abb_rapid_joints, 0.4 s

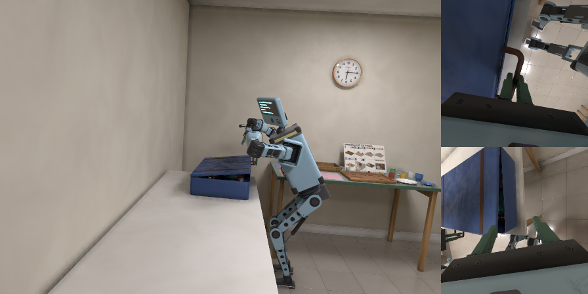R joints 135 73 -78 124 -67 77 45, 435 -247 285, 28 47 -84, 23 -88 -42, 76. L joints 129 54 -78 142 114 -97 5, 298 197 191, -8 -1 -100, -99 -7 8, 10. Torso joints 375. Base. Camera 196 2493 662, 16 -98 -16, -98 -17 6
T_ROB_R: MoveAbsJ [135.0,73.1,-77.7,123.6,-67.3,76.7,45.0], vmax, fine, tool0;
T_ROB_R: g_MoveTo 75.8;
T_ROB_L: MoveAbsJ [128.7,53.5,-77.8,142.0,113.6,-97.0,5.1], vmax, fine, tool0;
T_ROB_L: g_MoveTo 9.9;
Set_torso [375.0];
Set_base [0.0,0.0,0.0];

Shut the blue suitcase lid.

T_ROB_R: MoveAbsJ [134.9,73.1,-77.8,123.6,-67.3,76.6,45.0], vmax, fine, tool0;
T_ROB_L: MoveAbsJ [122.4,53.8,-81.3,141.6,109.5,-95.2,2.9], vmax, fine, tool0;
T_ROB_L: g_MoveTo 7.3;
Set_base [0.0,0.1,0.0];
